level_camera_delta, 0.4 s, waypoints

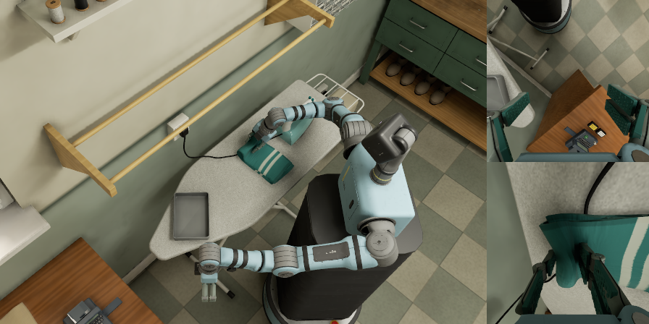R 160 1645 1166, -33 94 7, 71 30 -64, 39. L -5 1546 521, 0 100 0, 4 0 -100, 120. Camera 2571, 6 84 54, 100 -7 0

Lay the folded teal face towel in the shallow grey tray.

R503500497496499496491 L500500500
